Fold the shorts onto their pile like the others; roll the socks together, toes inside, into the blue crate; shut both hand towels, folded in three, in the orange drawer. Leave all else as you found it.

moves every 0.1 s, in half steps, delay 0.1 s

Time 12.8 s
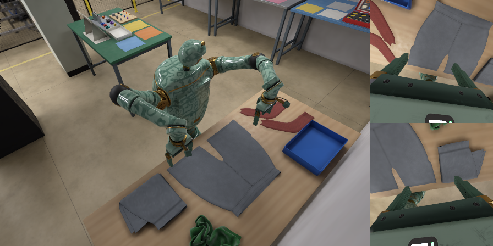C549 R486707379500600499425500434110e425642420 L593707432499600500425499433110e596666503

B516518500
B515517500
B513515500
B512513500
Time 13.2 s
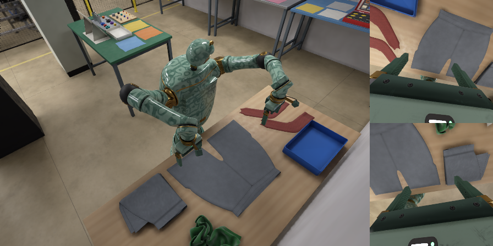C549 R497707379500600499425499434110e435642420 L603707432500600500425499433110e606666503

L496498502 B511511500
B509510500
B508509500
B507507500
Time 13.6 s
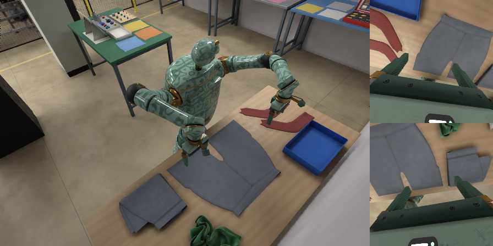C549 R503707379500600499425500434110e442642420 L609707432500600500425499433110e613666503

B505506500
B503504500
hold
hold
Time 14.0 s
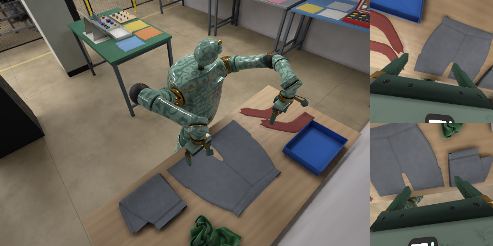C549 R506707379500600499425499434110e446642420 L612707432500600500425499434110e617666503

hold
hold
hold
hold
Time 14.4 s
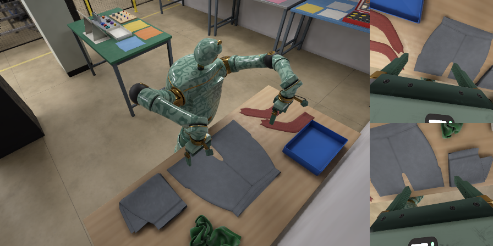C549 R506707379500600499425500434110e446642420 L612707432500600500425499434110e617666503

E486510
E459530
E426554
E403570
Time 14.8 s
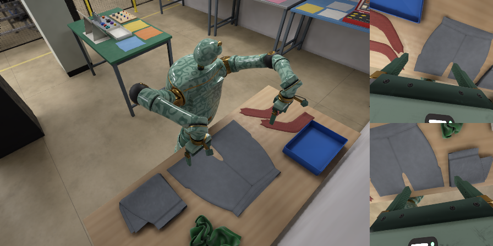C549 R506707379500600499425500434110e446642420 L612707432500600500425499434110e617666503

E399574
E415562
E447539
hold
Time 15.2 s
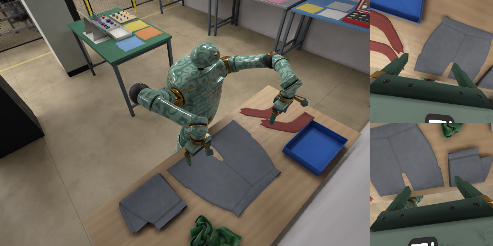C549 R506707379500600499425500434110e446642420 L612707432500600500425499434110e617666503

hold
hold
hold
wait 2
L497506515
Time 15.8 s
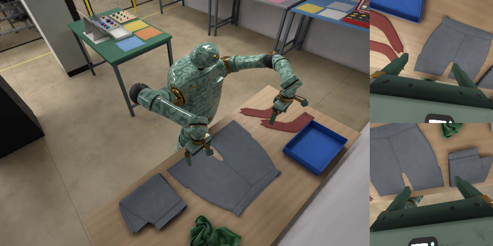C549 R506707379500600499425500434110e446642420 L612707432500600500425499434110e617666503

L491512530502500501493
L486520549503500502500
L484530563504500505494
L480540575505500506500
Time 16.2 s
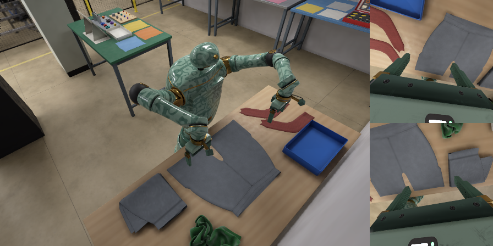C549 R506707379500600499425500434110e446642420 L610710438499600501425500434103e621666508

L476546581508500506494
L475550583508500506500
L474552580507500507493
L474554577507502507500
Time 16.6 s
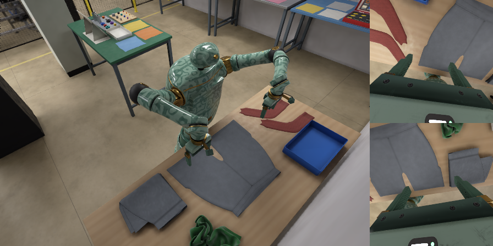C549 R506707379500600499425500434110e446642420 L606719454496600505425500434091e628669521

L472556573508502506494
L470558569508500506500
L470560565508500506493
L469562559507500507500
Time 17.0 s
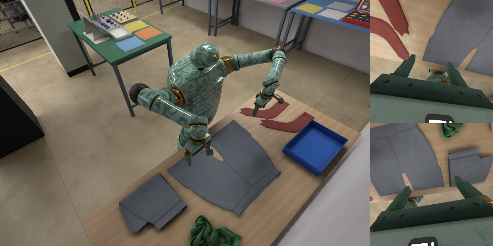C549 R506707379500600499425500434110e446642420 L600732470491599510425500434078e634675531

L467564555507500507496
L464564550
L464566546503500502495
L466570544e508548506
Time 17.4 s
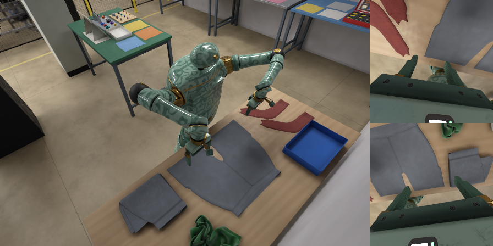C549 R506707379500600499425500434110e446642420 L593746482487598514425500434067e637682536

L468574541500500500495e508554506
L467576538
L469578537499500502497
L472572532
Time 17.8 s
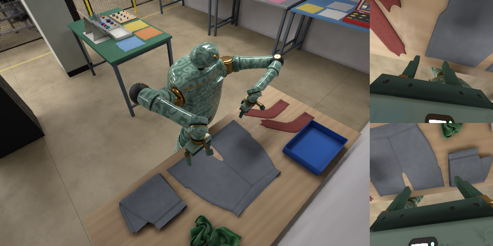C549 R506707379500600499425500434110e446642420 L586762491487598515425500434057e638693537

L478564526
L483548520
L488534513
L493516507
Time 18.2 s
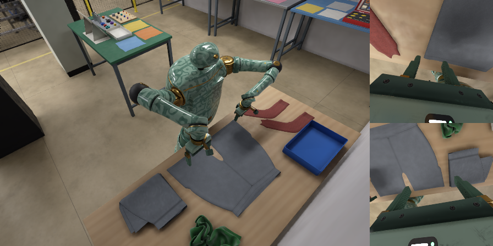C549 R506707379500600499425500434110e446642420 L581776496487598515425500434054e638703537

L498504503
hold
hold
hold
R497500498500502497500
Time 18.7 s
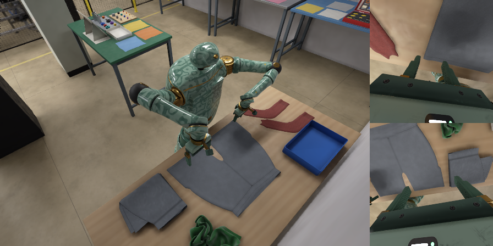C549 R506707379500600499425500434110e446642420 L581779497487598515425500434054e638705537

R493500490497508493500
R487500481498512489500
R480502473496516485500
R477506466495522479500 L500500500
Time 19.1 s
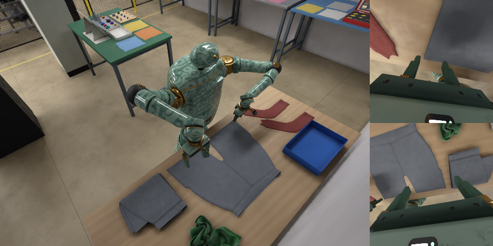C549 R504707376506600498421504439110e443644419 L581779497487598515425500434054e638705537

R475510462496526475500
R474514457497528470500
R474520451496532468500
R478526449499534464500
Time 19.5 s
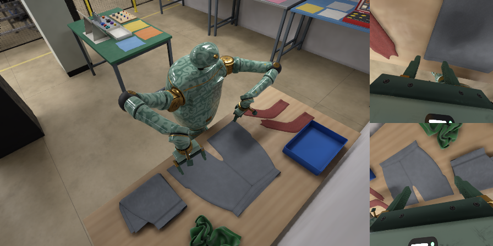C549 R498710367525596492412519456110e431651419 L581779497487598514425500434054e638705537

R485534449501534461500e441582489
R496542450500532458500e445596487
R511548451503532455500e455608484
R529552457504530454500e468612482
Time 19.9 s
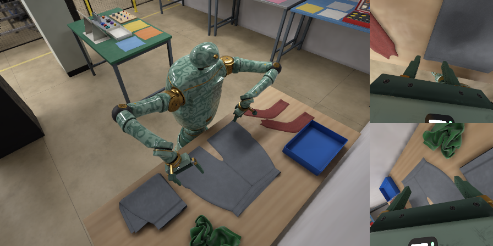C549 R496717355550585483414546478110e419668417 L581779497487598515425500434054e638705537

R551556463507526453500e484618478
R573558471510522453500e504622471
R593564484514518456500e526624467
R612576499517510466500e545618466
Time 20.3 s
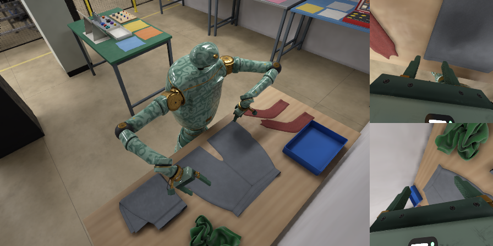C549 R508730348573564477433574497110e415694412 L581779497487598515425500434054e638705537

R626590517520504475500e567608462
R639604539523494489500e588598460
R649616563523486502500e607586461
R654620587518480513500e622570465
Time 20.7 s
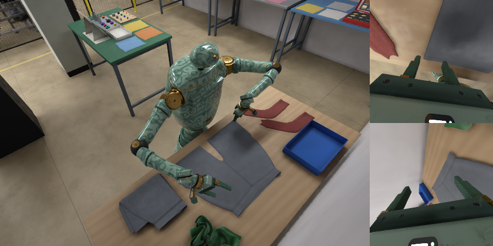C549 R536751353582556487445583511110e430718404 L581779497487598515425500434054e638705537

R651612605511474523500e633550470
R644598614502470528500e641532476
R636582616492468531500e645512484
R623566614483468534500e646496492
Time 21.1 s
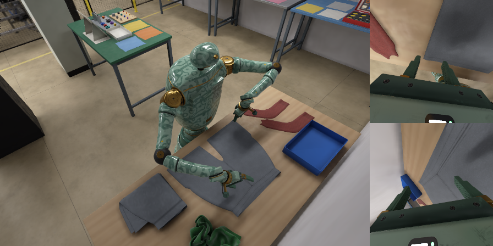C549 R569774375572569507431572504110e458730397 L581779497487598515425500434054e638705537

R607548602474470533500e641480503
R591534586466472530500e633468510
R578520566458474527500e623460517
R568510549454476523500e613456525
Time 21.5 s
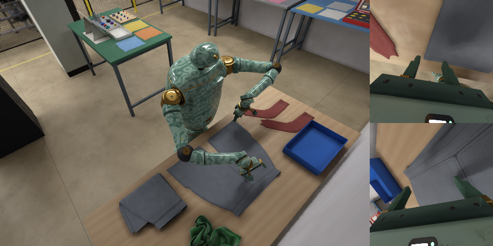C549 R592784395552585505418551474110e489727397 L581779497487598515425500434054e638705537

R561496535453480518500e601450531
R556484521451482514500e589450534
R551474512453484510500e577452536
R544470504455488507500e565456537
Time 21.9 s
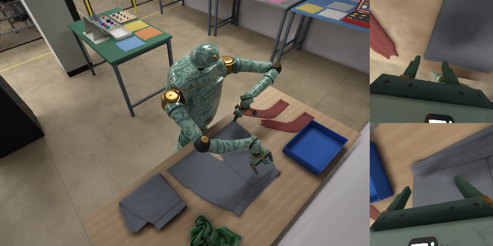C549 R605783402542589480419526447110e511717403 L581779497487598515425500434054e638705537

R540464499458490504500e553460536
R534464497464490501500e544466532
R530466497470492501500e534472527
R522472496476494500500e526478522
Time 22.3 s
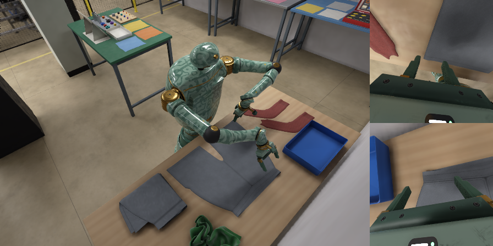C549 R614776402541581459423507436110e523708411 L581779497487598515425500434054e638705537

R516480499483496500500e514486515
R508486499e509492509
hold
R497500500500500500500
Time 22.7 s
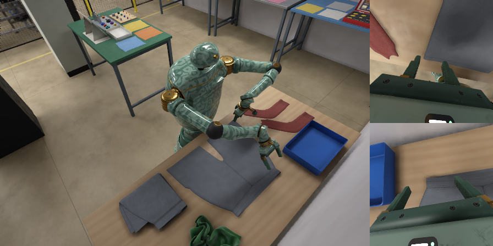C549 R617772402542577452425500434110e527705414 L581779497487598515425500434054e638705537

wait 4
R499498502
hold
hold
R500498500500500500494
R503502500 L499502502
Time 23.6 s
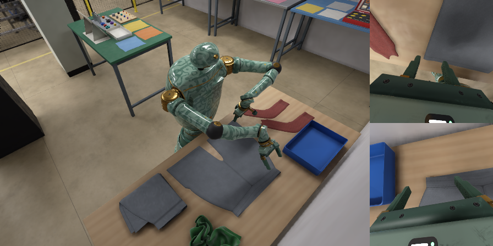C549 R616773402542577452425500434110e527705414 L581779497487598515425500434054e638705537

R506508499500500500486 L499506502
R507516497 L500510500
R510522497498500499481 L500512500
R512526497 L500516500
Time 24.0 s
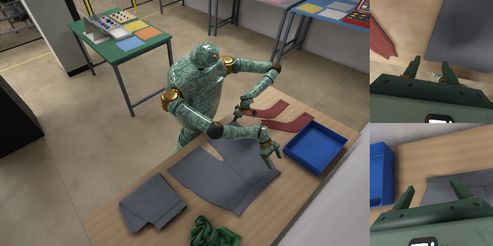C549 R618775401542577452425500434090e528706415 L581780497487598515425500434054e638706537

R511528495500500500481 L499520502
R509532494500500500500 L499522502
R508532496 L498524499
R506532495 L497526500
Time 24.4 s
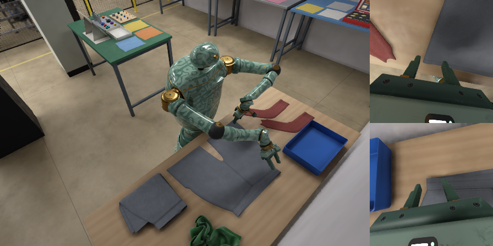C549 R620781400542577451425500434052e530712419 L581784497487598515425500434054e638709537

R505532496 L499526502
R504528498 L499524502
R501524498 L500520500
R501520498 L500516500
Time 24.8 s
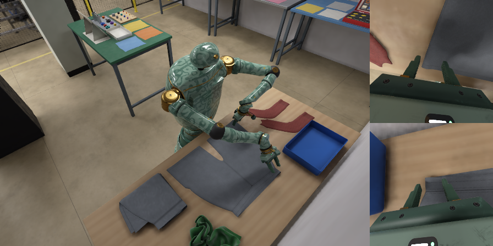C549 R621788399542576451425500434052e532717423 L581790497487598515425500434054e637712537

R501514498 L500510500
R500506500 L499504502
hold
hold
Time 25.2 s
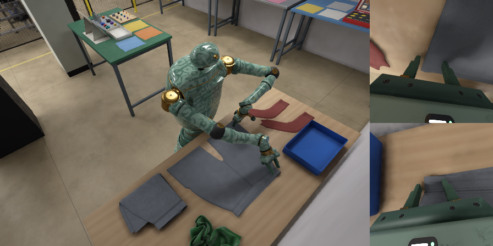C549 R622792399542576451424500434052e532720425 L581793497487598515425500434054e637714536

L500500500
hold
R500502500 L498504499
R500506500 L497506500
L499504502
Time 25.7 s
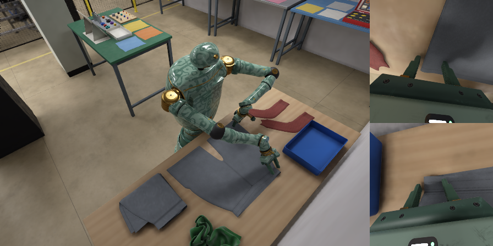C549 R622792399542576451424500434052e532720425 L581793497487598515425500434054e637714536

R499500502
hold
L500500500500500500497
L500500500500500500497
R500502500 L500504500
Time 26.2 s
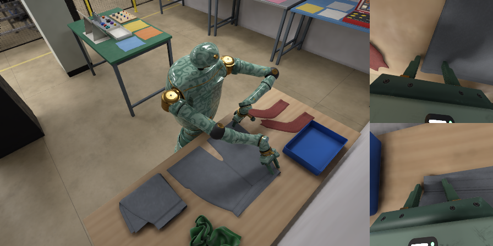C549 R621793399542576451425500434052e533721425 L581794497487598514425499434051e637715536

R500506500 L499506502
hold
L502506501
hold
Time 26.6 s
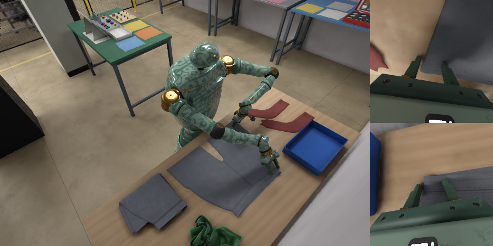C549 R622793399542576451425499434052e533721426 L581794497486598514425499434051e637715537

hold
R499502502501500498493 L499506502501500498494
hold
hold
hold
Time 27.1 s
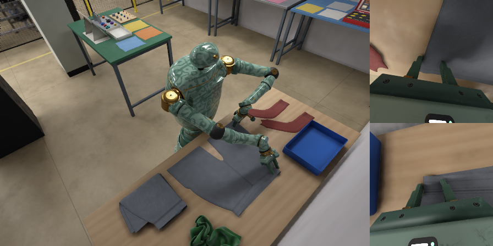C549 R621793399543576451425500434045e532721425 L580794497486598514425499434045e637715537

hold
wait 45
R500502500502500501490 L500506503503500500490
R500502500502500501490 L500506503503500500490
L502506501501500498490
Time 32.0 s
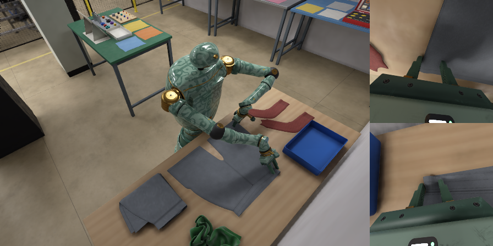C549 R621793398542576451425500434035e532721426 L580794497486598514425499434036e637715537

hold
R502504501500500500494 L502506504503500500493
hold
hold
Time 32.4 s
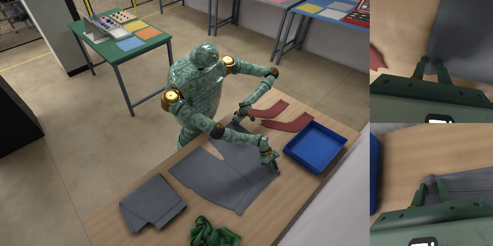C549 R621793398542576451424499434030e533721426 L580794497486598514425499434029e637715537

hold
R500502503501500498491 L502506501501500498492
hold
R500504500
hold
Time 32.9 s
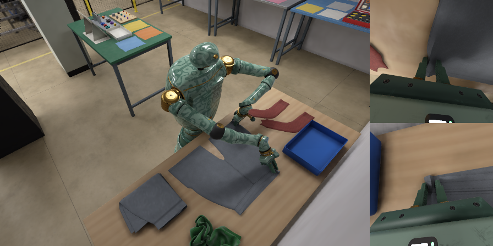C549 R621793399543576451424500434021e533721426 L580794497486598514425499434021e637715537

R500504500502500501493 L502506504501500498492
hold
hold
L500506503
R500504500500500500494 L500506503503500500494
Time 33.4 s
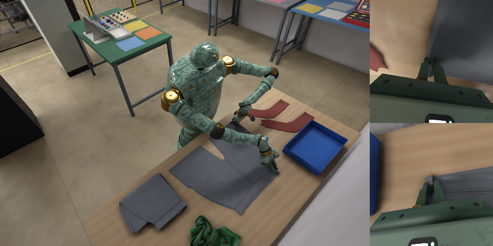C549 R621793399542576451424500434014e533721426 L580794497487598514424499434014e637715537

hold
R500504500
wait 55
R500500500 L500498500
R498496499 L497486498
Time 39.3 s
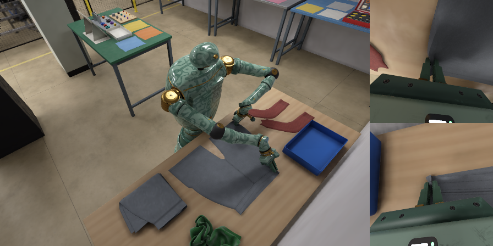C549 R621793399542576451424500434008e533721426 L580794497487598514424499434008e637715536

R497488498 L493470493501500498495
R497482498e498480489 L491456489
R497480498500500500495 L486446485500500500500
R495480496 L486440482
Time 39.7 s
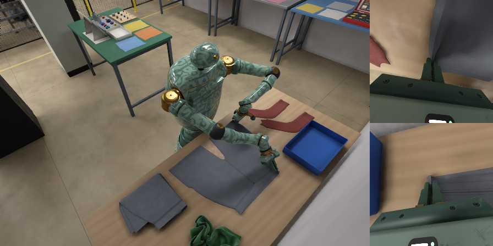C549 R621791399542576451424500434007e532719424 L579788495487598515425500434004e637711534

R495480496 L484436478
R495482496 L482438477
R495482496 L485438477
R495484496 L485438477
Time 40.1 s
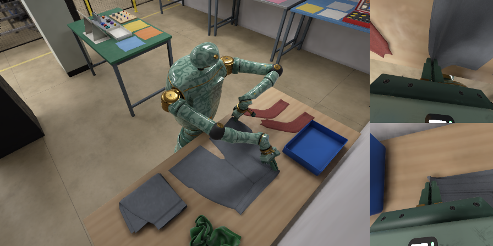C549 R620787398542576451425500434004e531716421 L576775491487598515425500434004e637702528

R495486496 L482440474
R494486495 L480442473
R494484495 L478442472
R492484497 L477444474e482464470
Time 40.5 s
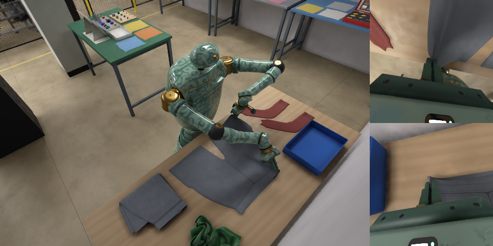C549 R619784397542576451425500434004e530713419 L572762485487598515425500434004e635692521

R492486497 L476448472
R494484495 L472450470
R494484495 L469452468
R492484494 L467452467
